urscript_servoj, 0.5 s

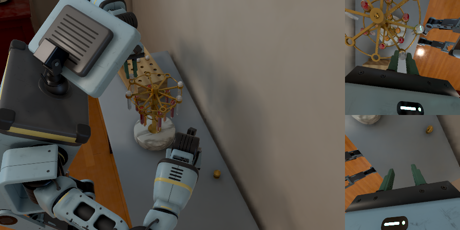R joints 116 49 -80 113 96 -84 -11, 479 -173 221, 6 25 -97, 97 -26 -1, 45. L joints -23 112 73 132 119 -81 -19, 355 236 307, 4 -26 -96, -99 -14 0, 20. Torso joints 404. Base. Camera 282 -807 1220, 16 65 -74, 98 -18 5
servoj([2.0190, 0.8562, -1.3986, 1.9645, 1.6738, -1.4664, -0.1979]) # right
rq_move(150) # right
servoj([-0.3946, 1.9539, 1.2679, 2.3113, 2.0824, -1.4096, -0.3331]) # left
rq_move(208) # left
set_torso([0.404])
set_base([0.000, 0.000, 0.0000])

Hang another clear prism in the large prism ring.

servoj([-0.4130, 1.9460, 1.2437, 2.3310, 2.0473, -1.3811, -0.3321]) # left
rq_move(178) # left
set_base([0.000, 0.000, 0.0001])
